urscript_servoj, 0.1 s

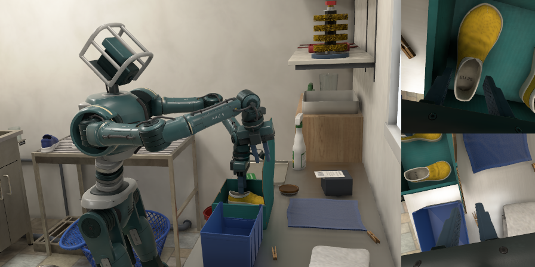R joints 94 29 -75 57 93 -91 -63, 627 -190 1166, 16 25 -95, 99 1 17, 25. L joints 90 20 -109 80 94 -73 59, 509 82 954, -1 1 -100, -1 -100 -1, 50. Torso joints 484. Base. Camera 805 -1575 1598, -26 94 -24, 97 25 -6
servoj([1.6423, 0.5051, -1.3169, 1.0033, 1.6163, -1.5798, -1.0914]) # right
rq_move(198) # right
servoj([1.5751, 0.3447, -1.8954, 1.3936, 1.6364, -1.2656, 1.0254]) # left
rq_move(140) # left
set_torso([0.484])
set_base([0.000, 0.000, 0.0000])

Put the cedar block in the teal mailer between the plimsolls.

servoj([1.6403, 0.5043, -1.3179, 1.0037, 1.6150, -1.5772, -1.0906]) # right
servoj([1.6595, 0.4109, -1.8572, 1.4669, 1.6841, -1.3425, 1.0357]) # left
rq_move(47) # left
set_torso([0.485])
set_base([0.000, 0.000, 0.0001])
